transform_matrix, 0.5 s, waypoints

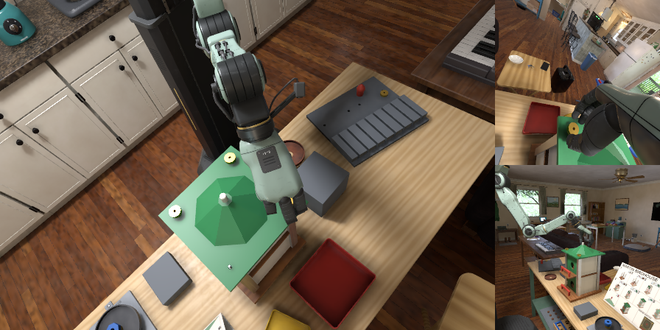R 601 -369 350, 0 0 -100, 80 -60 0, 32, tips 19 31 149, 30 83 150, 8 82 150, -13 48 79. Base. Camera 770 -559 915, -43 31 -85, 78 60 -18
matrix: 0.597 0.802 0.001 0.601 0.802 -0.597 0.001 -0.369 0.001 0.001 -1.000 0.350; gripper: 0.032; thumb: 0.019 0.031 0.149; index: 0.030 0.083 0.150; middle: 0.008 0.082 0.150; ring: -0.013 0.048 0.079
base: 0.000 0.000 0.000

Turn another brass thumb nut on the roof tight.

matrix: 0.602 0.798 0.001 0.601 0.798 -0.602 0.001 -0.368 0.001 0.000 -1.000 0.341; gripper: 0.030; thumb: 0.020 0.032 0.149; index: 0.030 0.081 0.150; middle: 0.008 0.080 0.149; ring: -0.013 0.048 0.080
